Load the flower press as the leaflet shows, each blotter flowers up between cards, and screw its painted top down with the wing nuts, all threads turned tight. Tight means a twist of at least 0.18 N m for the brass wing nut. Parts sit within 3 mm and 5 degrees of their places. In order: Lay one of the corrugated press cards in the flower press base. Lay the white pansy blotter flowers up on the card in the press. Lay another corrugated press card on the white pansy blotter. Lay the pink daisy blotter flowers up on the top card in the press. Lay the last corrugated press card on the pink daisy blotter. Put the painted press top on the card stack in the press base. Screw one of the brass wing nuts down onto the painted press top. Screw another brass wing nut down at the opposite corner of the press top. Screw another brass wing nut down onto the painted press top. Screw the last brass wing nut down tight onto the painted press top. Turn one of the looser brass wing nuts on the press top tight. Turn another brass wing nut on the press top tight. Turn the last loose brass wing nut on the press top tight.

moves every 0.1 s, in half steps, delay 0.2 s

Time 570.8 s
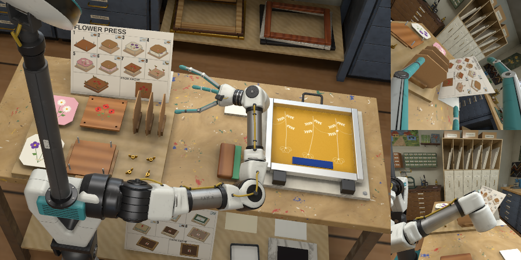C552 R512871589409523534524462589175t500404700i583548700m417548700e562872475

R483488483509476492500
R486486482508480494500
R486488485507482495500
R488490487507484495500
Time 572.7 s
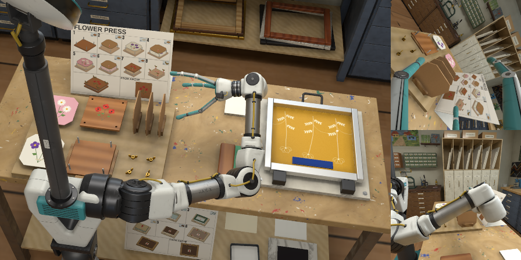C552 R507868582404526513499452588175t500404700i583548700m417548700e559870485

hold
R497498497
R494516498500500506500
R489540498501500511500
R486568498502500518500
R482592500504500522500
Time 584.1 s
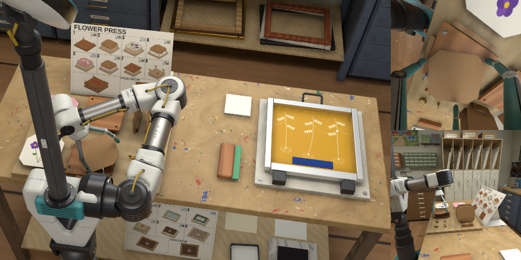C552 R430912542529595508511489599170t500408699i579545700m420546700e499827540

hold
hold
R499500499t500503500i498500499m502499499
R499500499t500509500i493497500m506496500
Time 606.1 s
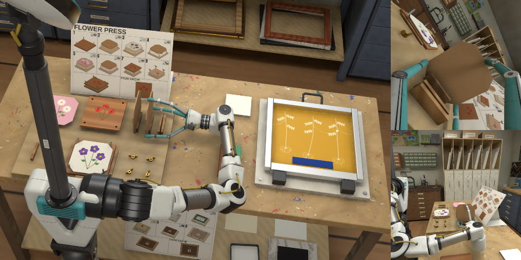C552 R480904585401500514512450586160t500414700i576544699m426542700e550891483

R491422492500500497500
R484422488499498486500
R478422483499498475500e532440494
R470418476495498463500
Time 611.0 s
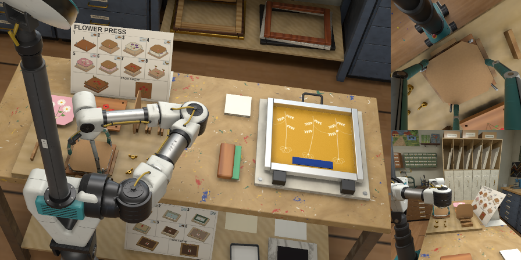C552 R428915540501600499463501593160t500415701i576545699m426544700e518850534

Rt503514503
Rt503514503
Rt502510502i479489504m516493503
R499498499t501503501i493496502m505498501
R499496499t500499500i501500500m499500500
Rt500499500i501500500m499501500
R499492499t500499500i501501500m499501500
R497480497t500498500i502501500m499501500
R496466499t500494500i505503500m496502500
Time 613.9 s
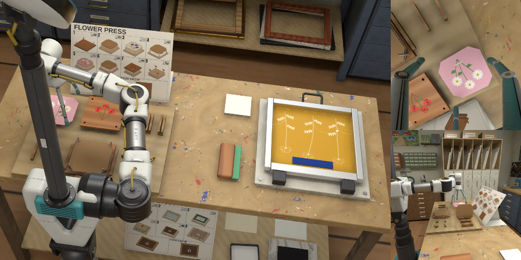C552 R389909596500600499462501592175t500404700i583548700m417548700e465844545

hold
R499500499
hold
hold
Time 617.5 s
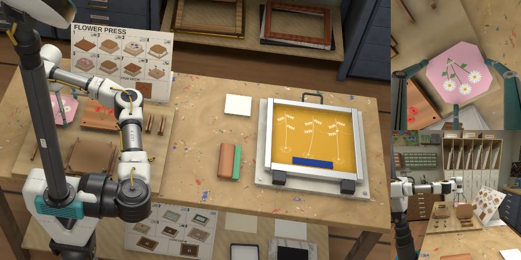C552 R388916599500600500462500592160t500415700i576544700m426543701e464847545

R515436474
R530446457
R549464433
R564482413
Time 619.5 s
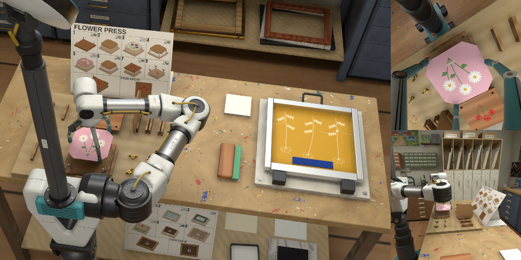C552 R429903546500600500463500593160t500415700i576544700m426544701e518843535

R497500492t502514503
R495506482500498500500t502514503
R493510472t502514503
R493512469t502514503
R493514475t502514503i473486505
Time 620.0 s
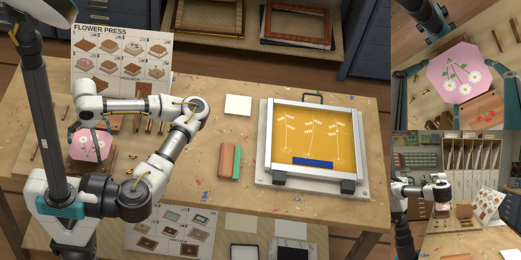C552 R428904544500600500462500593160t500415701i576545700m426544701e518843535

R495518482t502514503
R495520490t502514503m522491504
R497522495t502514503i474486505
R497524497t502514503
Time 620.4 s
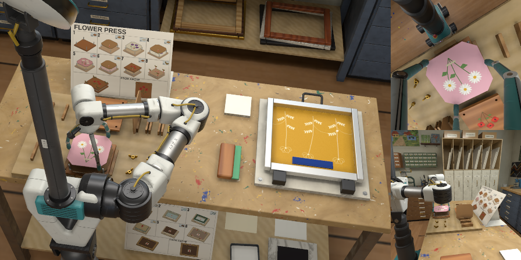C552 R428907540500600500462500592160t500415701i576545700m426544701e518845535

R499530499t502514502
R499532499t502513502
R499530499t502513502
R499522499t502513503
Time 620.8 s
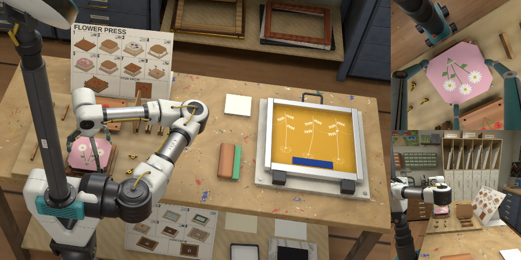C552 R428911540500600500462501592160t500415701i576545700m426544701e518848535

Rt502513503i473486505
Rt502513503
R497500497t502513503
Rt502514503
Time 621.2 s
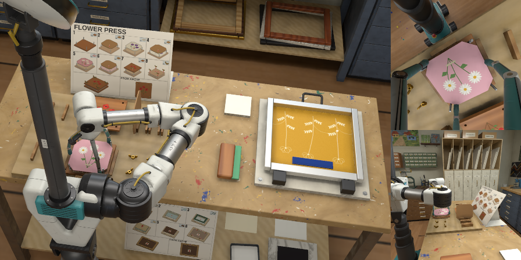C552 R428915540500600500462500592160t500415701i576545700m426544701e518851534

Rt502513503m521491504
Rt502513502
Rt502513502
Rt501507501i486493503m511496502
R499496499t500500501i500499500m501500500
Rt500499500i501500500m499500500
R499494499t500499500i501501500m499500500
R497486497t500498500i501501500m499501500
R497470497t500497501i502501501m498501501
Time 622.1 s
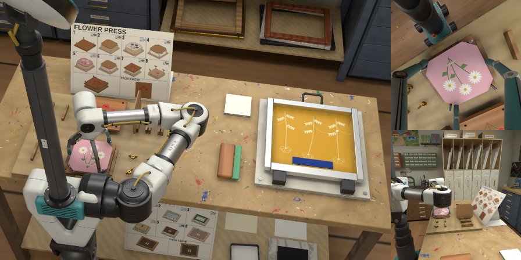C552 R428915540500600500462500592164t500414701i578546699m424545700e518851534

R497452500t500493500i504502500m495503500
R500438503t500494499i504501500m495502500e503456500
R505430510500500503500t500496499
R511424518500500508500t500498499
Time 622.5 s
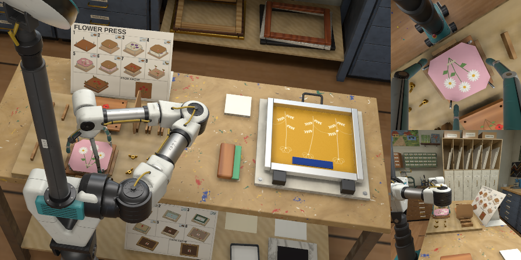C552 R428911540500600500462500592172t500409701i581548700m421547700e518848534

R522420530501500520500m499500500
R535414545503500532500t500499500
R547410558505500539500
R556410566507500546500
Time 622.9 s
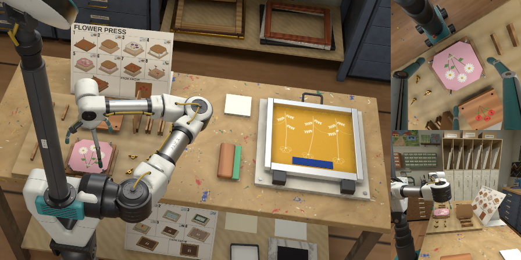C552 R429899543496600500462498592175t500404699i583548699m417548700e522842533

R562414572507500546500
R567420576507500549500
R569428575507500549500
R572440575507500549500
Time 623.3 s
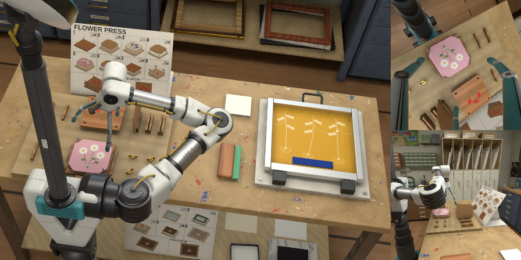C552 R438883555468595504464485592175t500404700i583548700m417548700e542844517

R575452575508500548500
R578462575508500548500
R582474573507500549500
R586488574507502549500e533538441
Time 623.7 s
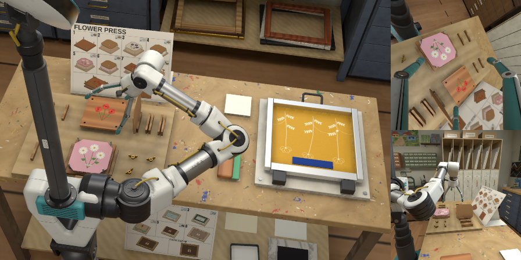C552 R447873567446584506469473591175t500404700i583548700m417548700e550848508

R586506569507502549500
R586528560507502549500
R576548547507502549500
R564564533507502549500
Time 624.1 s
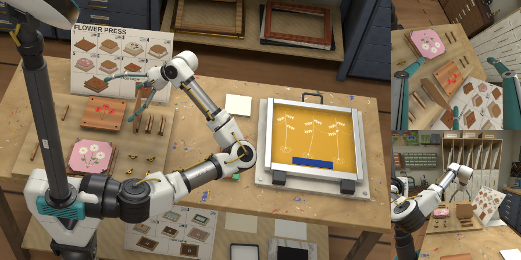C552 R459869579425565509479462590175t500404700i583548700m417548700e556855498

R551572521507502549500
R539578511508500548500
R533584502508500548500
R525588496507500549500
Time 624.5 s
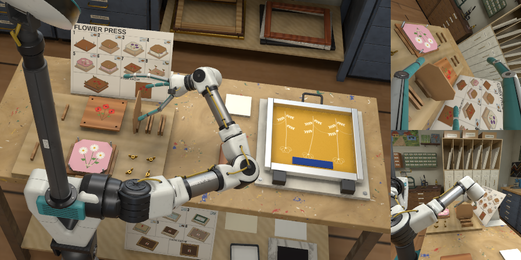C552 R471879586408538512493454588175t500404700i583548700m417548700e558869489

R519590493507500546500
R512588492505500542500
R501582493505500531500e460582497
R488574495
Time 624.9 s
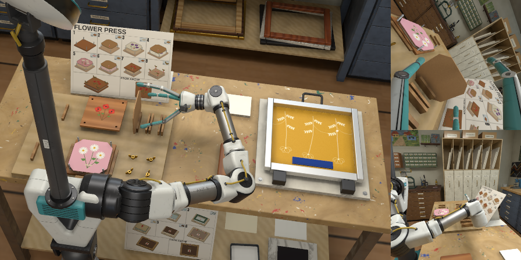C552 R475890586402514513504450587175t500404700i583548700m417548700e555879486

R481554497
R486530498500500503500
R491512498
hold
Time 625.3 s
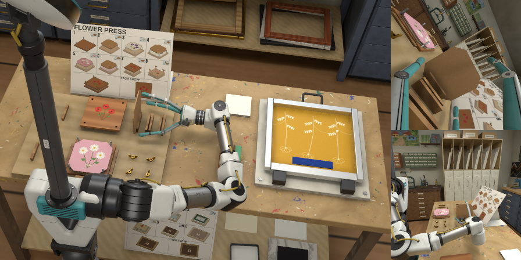C552 R474902586401500513511450586175t500404700i583548700m417548700e549891485

hold
hold
R487506499500500497500
R476512500
R467514500
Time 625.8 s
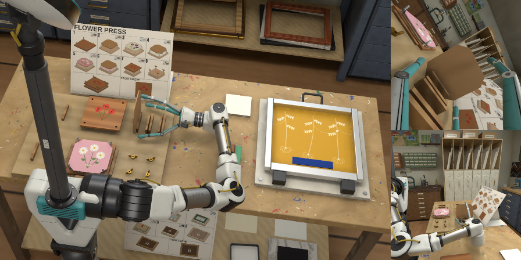C552 R474904586401499513511450586175t500404700i583548700m417548700e549891485

R466510502
R475506501
R482502500
hold
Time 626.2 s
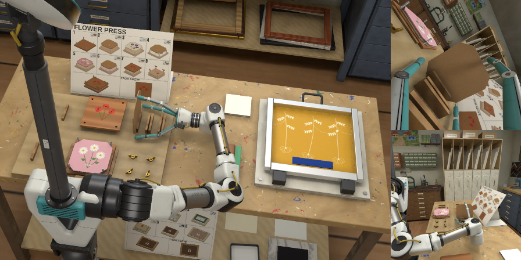C552 R470906586401500513511450586175t500404700i583548700m417548700e548893486

hold
hold
Rt500503500i498499500m502498500
Rt500508500i493496500m507496500
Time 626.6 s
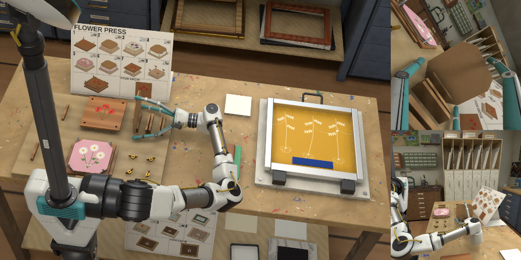C552 R468907587401500513511450586175t500404700i583548700m417548700e547893486

Rt500511500i490494500m509495500
Rt500511500i490494500m509495500
Rt500503500i498499501m501500500
Rt500505502i490494504m508496503
Rt500512503i480488505m518490504
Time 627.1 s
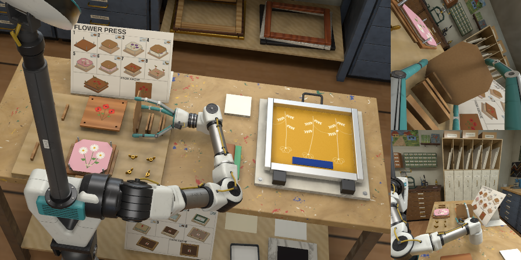C552 R468906587401500513511450586162t500414699i577545698m424544699e547893486

Rt500517504i474484505m524486505
Rt500517503m523488504
Rm522489504
hold
Ri475485505
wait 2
R499478499
R499460499m523490504
R499438499
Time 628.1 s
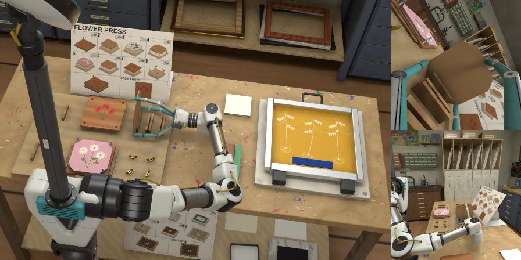C552 R468907587401500513511450586160t500415700i576544700m426542701e547893486

R496430496499500499500
R494430495498500493500e523464499
R490436491498500487500e527456497
R485446487497500476500
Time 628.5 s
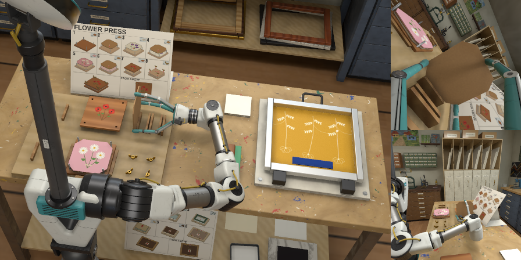C552 R468899587401501513511450586160t500415700i577544700m426543701e549891486

R479456481495500463500
R476466476495500455500
R471474472494500452500
R466482467494500449500
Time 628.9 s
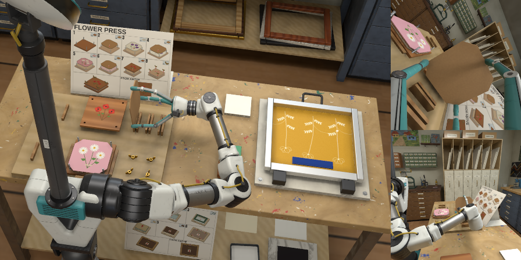C552 R466890585402516513503451587160t500415700i577544700m426543701e555880485

R458486463494500449500
R449490455494500449500
R446494449494500449500
R443498447494500449500
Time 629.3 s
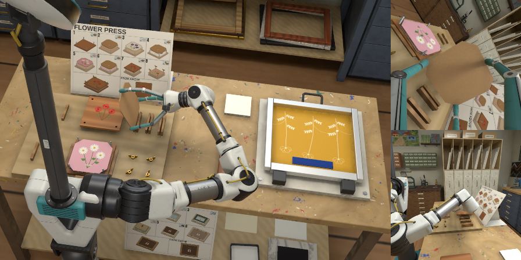C552 R462889580409540512491454589160t500415700i577544700m426543701e558872486

R440500447493500451500t501516503i474486505m523490504
R439504445493500451500
R440506447493500451500
R440510447494500449500e467464570
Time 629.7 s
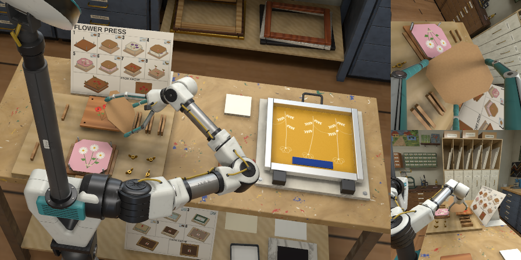C552 R454891572424564510479462590160t500415700i577544700m426543701e558865490

R439512448494500449500e455466580
R438514450494500449500e441466590
R438516450493500451500e433468593
R438518450493500451500
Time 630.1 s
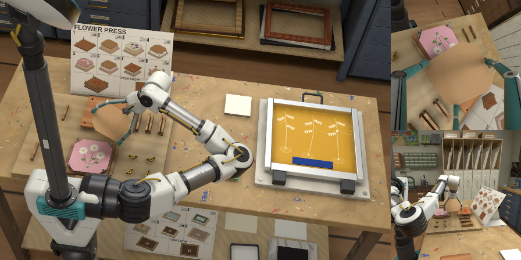C552 R446894563445583507470473591160t500415700i577545700m426543701e552860502

R440520450491500449500
R440520450491500449500
R442520451493500451500
R445520456493500456500t501515503m523491504e398448575
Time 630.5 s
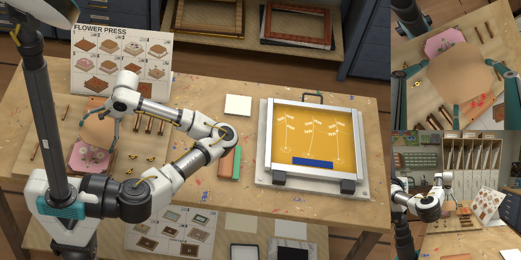C552 R437898555470596503464486592160t500415700i577545700m426543701e539854519

R455518463495500463500t501515503e411440558
R472510475497500476500t501515503e444450533
R485504487t501515503
R495500493t501515503
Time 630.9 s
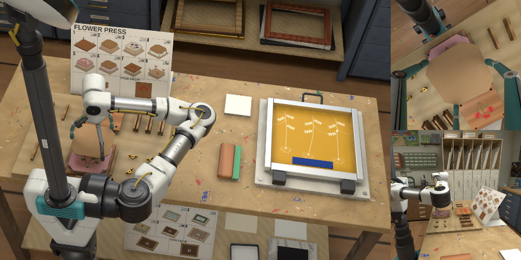C552 R430902547496600499462500593160t500416700i577545700m427544701e521846533

Rt501515503
Rt501515503m523490504
Rt502515503
R497502492t502515503
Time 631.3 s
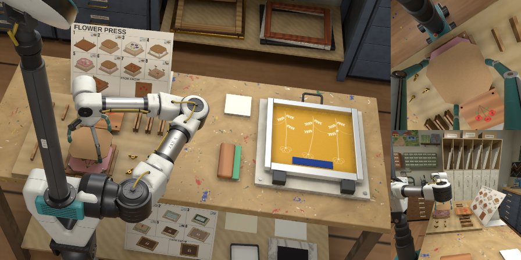C552 R429903546501600498462502593160t500416700i577545700m427544701e518843535

R493506481t502515503
R493512472t502515503
R491514468t502515503
R493516472t502515503
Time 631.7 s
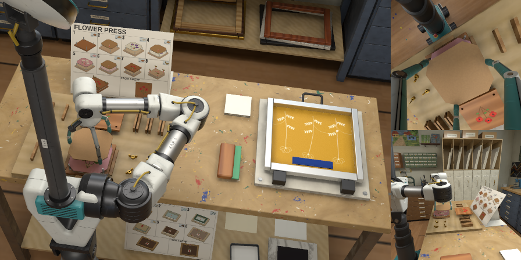C552 R429904544501600498462502593160t500416700i577545700m427544701e518843535

R496518480t502515503
R497518489t502515503
R497520495t502515503i473486505
R497524497t502515503
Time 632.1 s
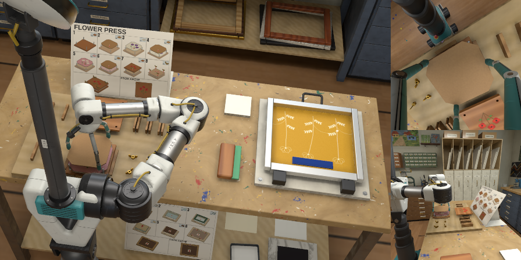C552 R428907540501600498462502593160t500416700i577545700m427544701e517845535

R497528497t502515503
R499528499t502514503
R499526499501500499500t502514503
R499520499t502514503m522490504
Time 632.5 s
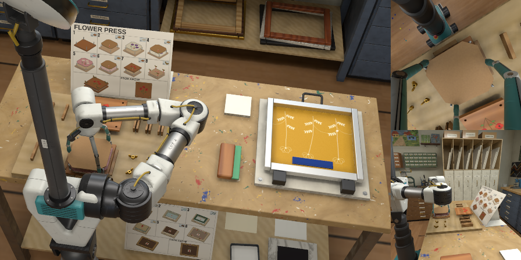C552 R428911540501600498462502593160t500416700i577545700m427544700e518847535

Rt502515503
Rt502515503
Rt502514502
Rt502514502
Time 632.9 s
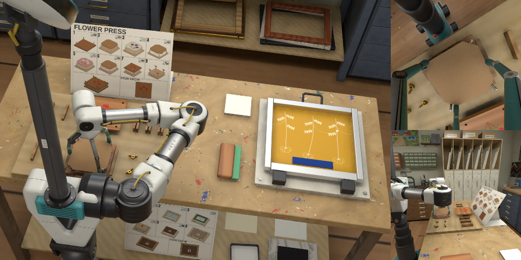C552 R428914540502600499462502593160t500416701i576545700m426544700e517850535

Rt502514502
Rt502510502i480489504m517493503
Rt501503501i493496502m506498502
R497498497t500499500i501500500m499500500
R499496499t500499500i501501500m499500500
R499492499t500498500i501501500m499501500
R499478499t500498500i501501500m499501500
R497464500t500493500i504502500m495503500
R496448504t500492500m494502500
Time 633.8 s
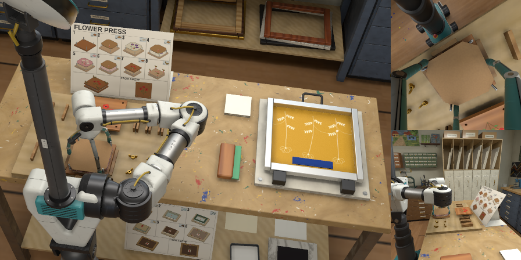C552 R428914540502600499462502593165t500414700i579547699m424545700e517850535

R495442514t500494500i503500501
R494450537502500504500m498500500
R492464563500500508500
R491480591502500515500t500499500
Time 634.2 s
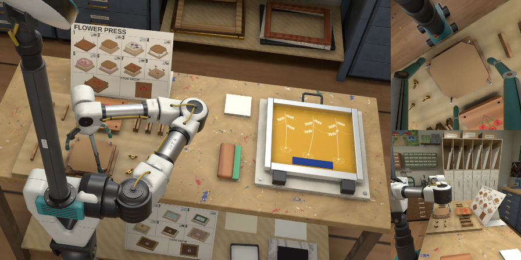C552 R428907541502600499462502593175t500405700i583549699m418548700e517845535

R491492612502500518500
R490498625504500522500
R491500631506500524500
R489500635506500524500e501520499
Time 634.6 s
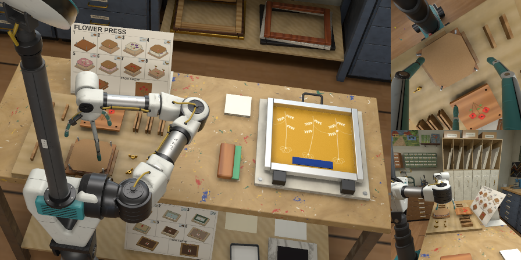C552 R426903557493600499462498593175t500403700i584548700m417548700e518846534

R489502632507498522500
R488508628507498519500
R490516617505500515500
R490524595
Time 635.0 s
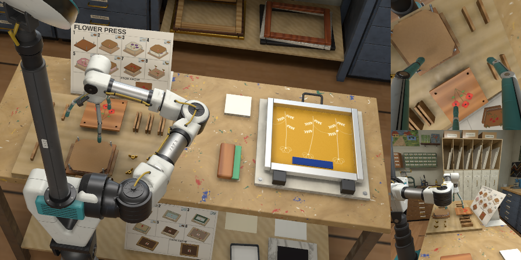C552 R424903576481598501462492592175t500403700i584548700m417548700e517849535

R491530570
R494524540
hold
hold
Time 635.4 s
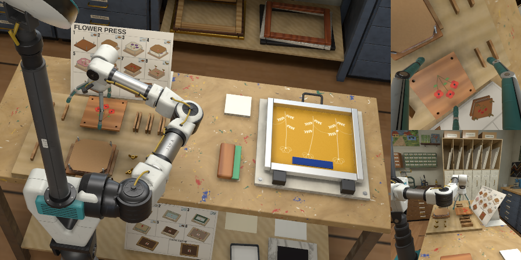C552 R422906594475597502463489592175t500403700i584548700m417548700e512852537

hold
hold
Rt500499499i501501499m499501499
Rt500491495i508504495m492504495
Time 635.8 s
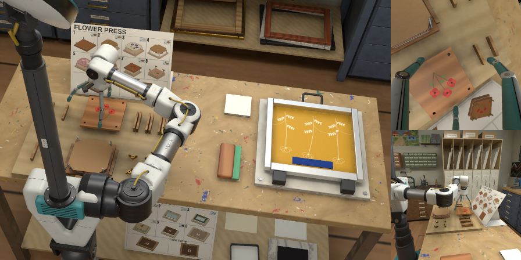C552 R422908596475597503463488592175t500403700i584548700m417548700e511853537

Rt500482489i516509489m484509489
Rt500477486i520512485m480512485
Rt500483489i516509488m484509488
Rt500491494m491505493
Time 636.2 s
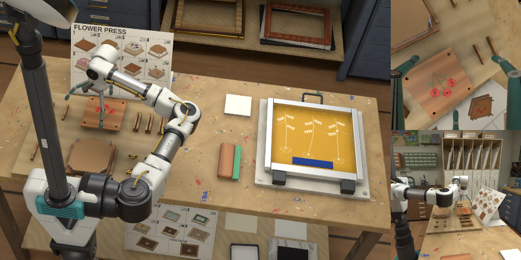C552 R422908596475597503463488592175t500388691i596555692m405555692e511853537

hold
Ri501501499
hold
R496506499t500507502i494497502m506497502
R492520500501500501500t500513507i489494507m511494507
R489532501t500512507i490494507m511494508
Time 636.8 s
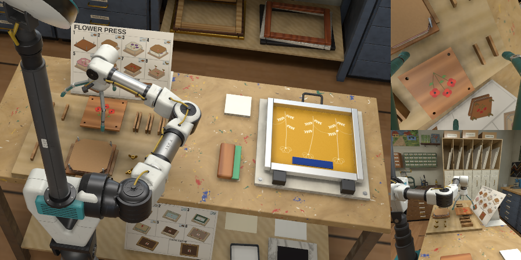C552 R422908596475597503463488592175t500376683i607562682m393562682e511853537

R486536501t500504502i496498502m504498503
R489530501t500508504i490494505m510494505
R492518500t500499500i501500500m499500500
R496508499t500504502i495497503m506496503
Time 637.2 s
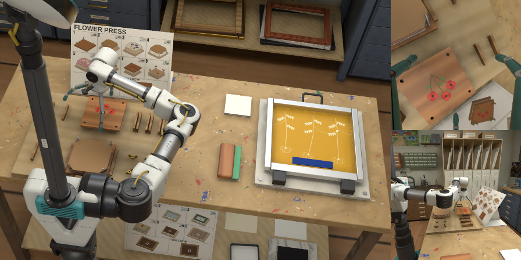C552 R421913597474597503463487592175t500389690i597556689m404556690e511855537

Rt500510504i487493506m513492506
Rt500499499i502501499m498501499
Rt500501501i499499501m501500501
Rt500517508i481489509m520489509
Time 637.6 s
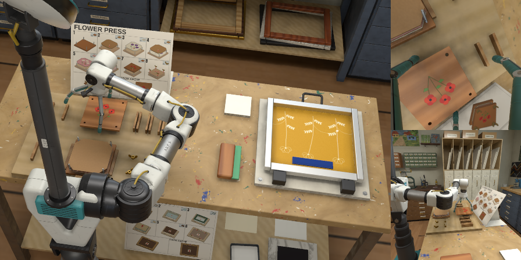C552 R420915597474597503463487592175t500396693i588551693m413550694e510857537

Rt500527511i471484512m529483512
Rt500522508i478487509
R496500499t500520507i489493504m518480508
Rm516476507
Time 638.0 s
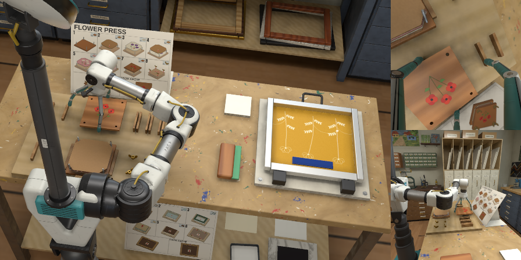C552 R420915597474597503463487592171t500402697i571541702m420552698e510857537

Ri497499501m515475507
hold
hold
R497486497
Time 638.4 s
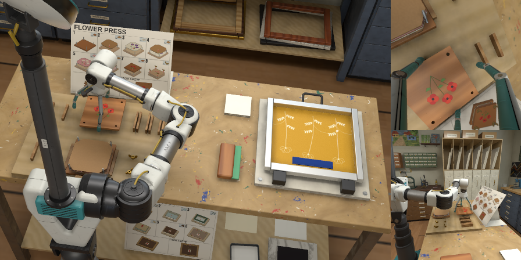C552 R420915597474597503463488592162t500403698i559534706m420553699e510857538

R497468497
R497448497e504472501
R500434492e506464502
R499434477t501518505m518475507e513466498
R499444459500502500500e518474495
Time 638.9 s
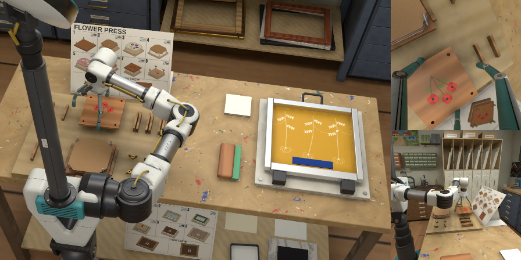C552 R420911597474597503463487592162t500404699i559534706m418553699e510855538

R499458435
R502474411t501518505m518474507
R502488389499502499500
R502496378
